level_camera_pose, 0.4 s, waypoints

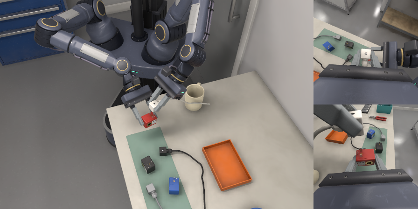R -51 928 654, 43 54 -72, -83 -8 -55, 50. L -24 833 648, -59 72 -37, -59 -6 81, 27. Camera 1048, -2 79 61, 100 2 0
R487732413543554428417492445050 L494708412441572463441494581027

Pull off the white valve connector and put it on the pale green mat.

R487750409537550422410499457040 L499722395446575461439496579000
